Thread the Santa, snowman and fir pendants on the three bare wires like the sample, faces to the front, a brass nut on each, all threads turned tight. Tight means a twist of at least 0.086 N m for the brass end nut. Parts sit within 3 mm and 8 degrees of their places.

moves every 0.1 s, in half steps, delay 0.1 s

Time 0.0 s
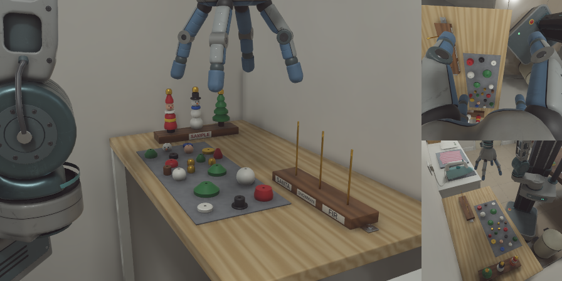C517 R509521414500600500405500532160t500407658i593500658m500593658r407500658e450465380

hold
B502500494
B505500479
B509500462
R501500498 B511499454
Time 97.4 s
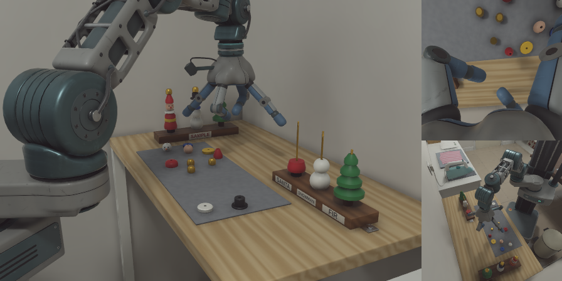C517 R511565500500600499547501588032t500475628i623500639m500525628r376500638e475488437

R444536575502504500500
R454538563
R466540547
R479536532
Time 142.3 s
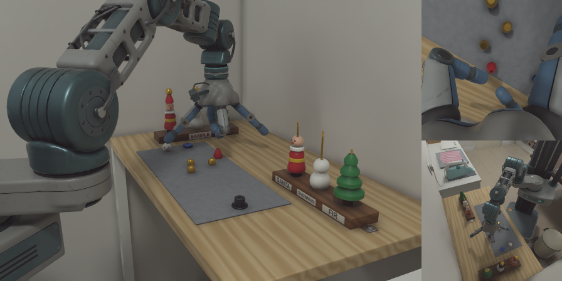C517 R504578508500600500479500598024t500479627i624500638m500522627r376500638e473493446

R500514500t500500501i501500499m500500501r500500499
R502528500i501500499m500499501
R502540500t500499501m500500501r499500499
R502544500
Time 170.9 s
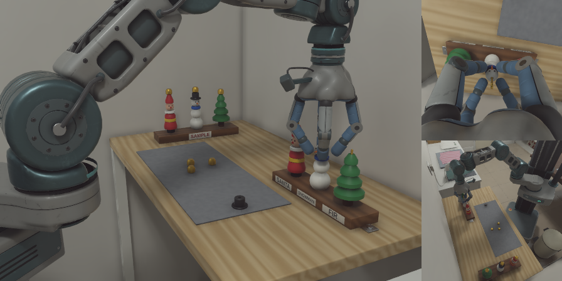C517 R553563445500600500523500597031t500475657i525500657m500525658r475500657e492488409

R498456500m500499500r501500500
R483438496t500503499i495500498m500494498r506500498
R461434491500502500500t500499500i501500500m500499500r501500500
R430452484500504500500t500503499i496500498m500496498r504500498
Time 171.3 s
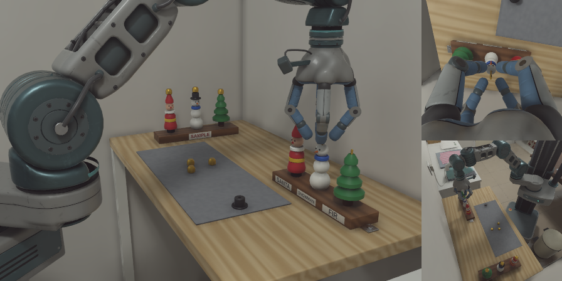C517 R551553445500600500523500597027t500476657i523500656m500522657r477500657e490485409

R406480480500506500500t500504499i494500498m500494498r506500498
R396510478500508502500
R396530478500508502500t500503499e436468450
R405552480499508502500t500497501i505500502m500506502r495500502e446480458
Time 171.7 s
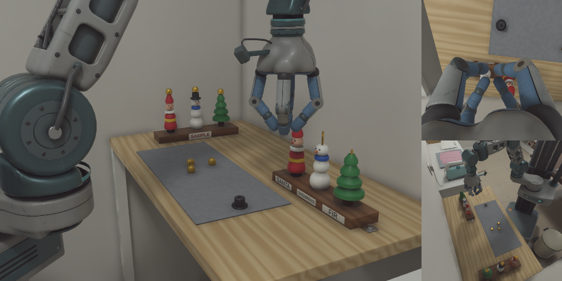C517 R532551441501600500527499596019t500480656i518500655m500517655r482500655e476475400

R417568481499508502500i506500503
R437580487500508502500m500506502
R454584491500508502500t500499501
R472574495
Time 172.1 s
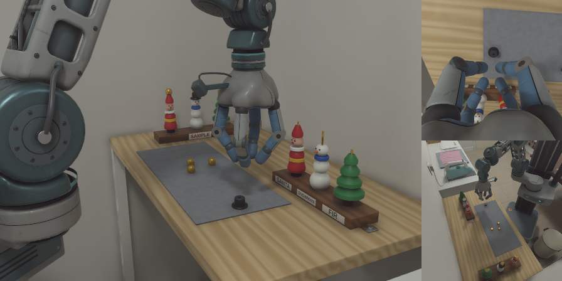C517 R516566438500600500533500594027t500477657i523500657m500523657r478500657e467472394

R485564498500504500500
R494548499
R498532499
R500516500
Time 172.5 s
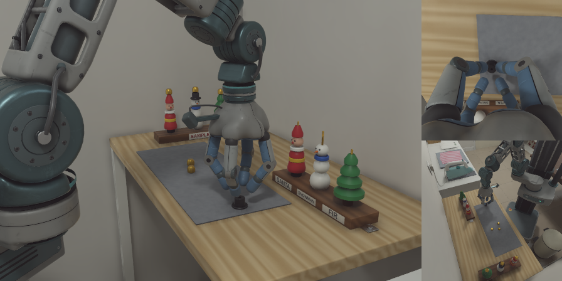C517 R513578437500600500536500593028t500477658i523500657m500523657r477500657e468474396

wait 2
R500498500
hold
R500506500
R502518501
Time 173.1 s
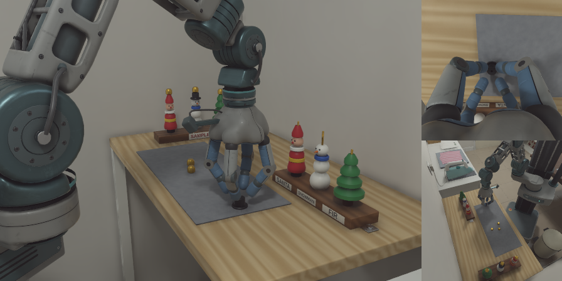C517 R513579437500600500536500593028t500477658i523500657m500523657r477500657e469474396

R502526501
R500524500
R500514500
R500506500
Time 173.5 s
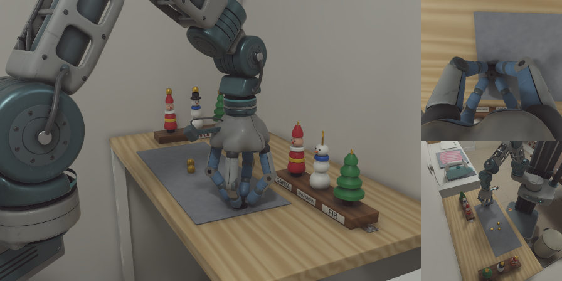C517 R513584437500600500536500593028t500477658i523500657m500523657r477500657e471475398

hold
hold
Rt500505500i495500500m500496500r504500500
hold
Rt500505500i495500500m500496500r504500500
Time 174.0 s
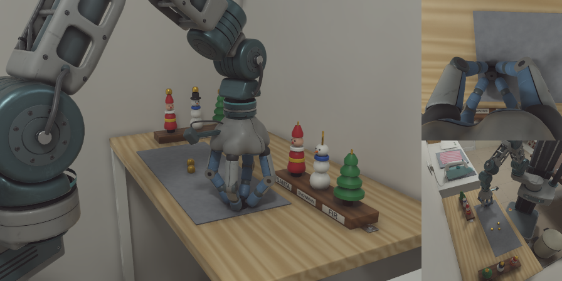C517 R513584437500600500536500593026t500478658i523500658m500523657r478500657e471476398

Rt500505500i495500500m500496500r504500500
Rt500506500i495500500m500496500r504500500
Rt500502499i497500499m500498499r502500499
Rt500504497i493500496m500493497r506500497
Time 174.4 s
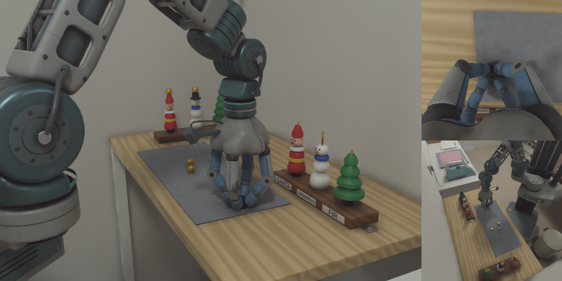C517 R513584437500600500536500593018t500483658i518500658m500519658r481500658e471476398

Rt500505496i492500495m500492495r508500496
R500490500m500492496r507500496
R502468500
R515448502t500504498m500493497
